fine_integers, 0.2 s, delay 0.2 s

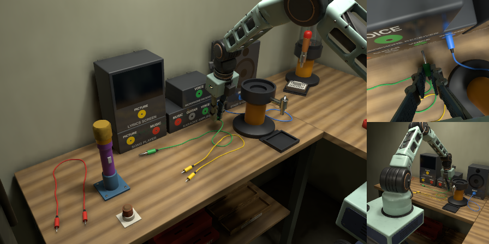R 655 19 56, 21 -9 -97, 0 -100 9, 14. Base. Camera -98 719 671, 68 -50 -53, -59 -81 -1
65524,1938,5567,30321,177,3181,1352,0,0,0

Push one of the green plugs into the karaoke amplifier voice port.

67170,2074,5518,30326,191,3171,724,1,3,1
